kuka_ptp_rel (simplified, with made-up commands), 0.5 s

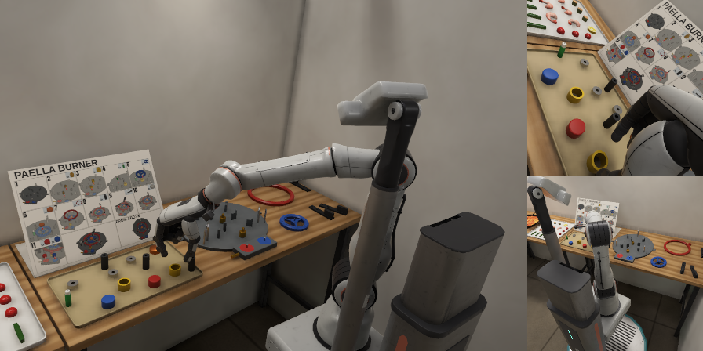R joints -44 -9 121 -12 36 -5, 419 367 73, 1 0 -100, 75 66 0, 29, tips 21 31 177, 21 101 178, 9 62 106, -14 57 94, -30 55 84. Torso joints 301. Base. Camera -480 796 760, 72 -57 -39, -58 -81 12

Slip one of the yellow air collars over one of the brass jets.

PTP_REL {A1 0.17, A2 0.77, A3 1.01, A4 0.63, A5 -2.10, A6 0.41}
